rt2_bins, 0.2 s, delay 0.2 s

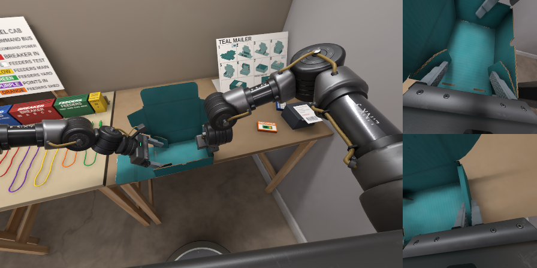R 532 -79 46, 45 6 -89, 15 -99 0, 9. L 504 112 40, 11 -70 -71, -99 -15 0, 97. Base. Camera 126 -8 611, 63 -7 -77, -11 -99 0

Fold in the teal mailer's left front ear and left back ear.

0 128 128 128 128 128 128 244 127 135 133 128 128 128 53 128 128 128
